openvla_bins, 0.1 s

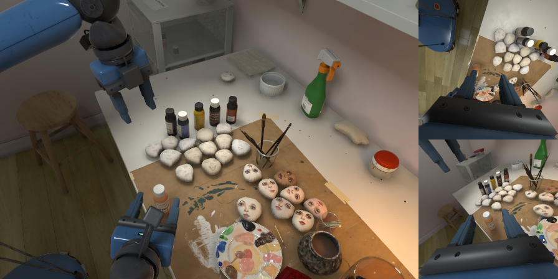R -100 125 552, 5 -42 90, 99 16 2, 60. L -151 -64 601, 12 69 71, 76 -52 38, 50. Camera 1397, 1 -68 -73

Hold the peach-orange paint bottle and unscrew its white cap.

126 128 131 139 128 119 163 133 138 123 132 157 161 135
